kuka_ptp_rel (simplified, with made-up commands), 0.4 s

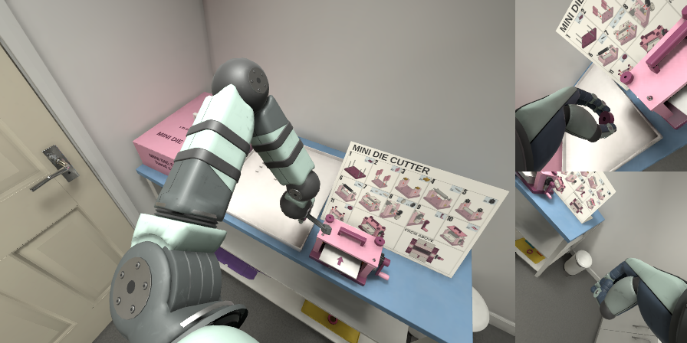R joints 147 23 -52 119 -48 -6 -61, 393 -412 243, -1 0 -100, 94 35 -1, 0, tips 18 37 68, 15 38 104, 5 37 62, -9 34 56. L joints 126 35 17 124 40 36 9, 450 315 143, 0 1 -100, -89 -46 0, 19, tips 12 -22 104, 20 -52 105, 6 -55 105, -9 -36 47. Torso joints 842. Base. Head 54 46. Camera 102 65 756, 40 57 -72, 81 -58 0

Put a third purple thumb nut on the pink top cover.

R: PTP_REL {A1 0.13, A2 -0.21, A3 -0.02, A4 0.20, A5 0.02, A6 0.03, A7 0.03}
L: PTP_REL {A1 -3.61, A2 -12.08, A3 9.37, A4 -2.23, A5 9.98, A6 -5.67, A7 16.15}
L: GRIP(4.0)
